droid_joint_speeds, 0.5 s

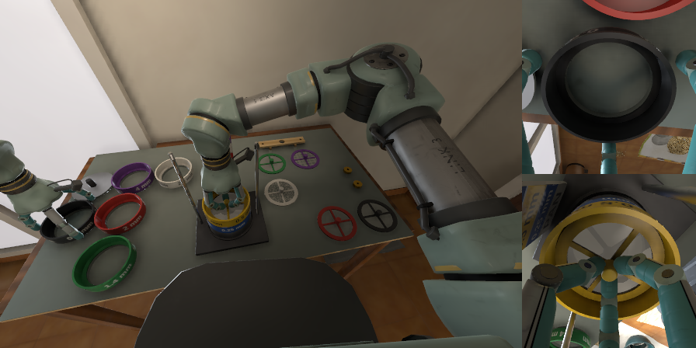R joints 105 2 -104 101 -103 89 58, 404 74 111, 0 0 -100, -98 -19 0, 10, tips 0 -13 146, 12 7 146, -11 6 146. L joints 105 78 -116 93 -116 94 -148, 416 534 47, 0 0 -100, -69 -72 0, 137, tips 0 77 146, 67 -38 146, -67 -38 147. Torso joints 322. Base. Head -3 47. Camera 105 -1 537, 68 -4 -73, -6 -100 0

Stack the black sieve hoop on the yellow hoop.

[-0.01, 0.00, 0.00, 0.00, 0.00, 0.00, 0.00, 1.00, 0.000, -0.028, 0.014, 0.034, 0.020, 0.023, -0.036, 0.022, 0.025, 0.00, 0.00, 0.00, 0.00, 0.00, 0.00, 0.00, 0.19, 0.000, -0.024, 0.000, -0.022, 0.012, 0.000, 0.019, 0.011, 0.002, 0.000, 0.000, 0.000, 0.000, 0.00, 0.00]
